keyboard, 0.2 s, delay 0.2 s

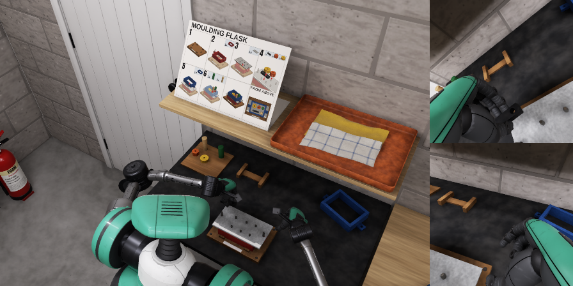R 195 1303 883, -41 86 30, 54 -3 84, 32, tips 15 14 124, 15 79 126, 6 44 74, -10 40 66, -21 39 60. L 0 1284 973, 0 100 0, -49 0 -87, 11, tips 16 -31 124, 21 -57 125, 4 -57 125, -12 -55 122, -27 -55 109. Base. Camera 2186, -3 70 71, 100 4 0

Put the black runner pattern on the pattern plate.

L> d7 f14 s26 e1 x11
